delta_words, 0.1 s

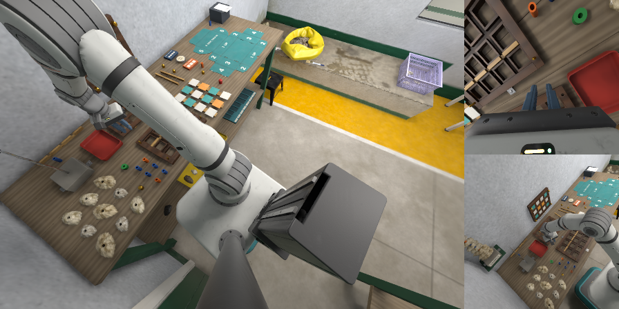R -477 587 395, 9 99 5, -86 11 -50, 18. Base. Camera 1486, 0 91 41, 100 0 0

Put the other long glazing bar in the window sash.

R left 43 up 5 near 6 tipaway 1 ccw 18 tipright 2 B500500500
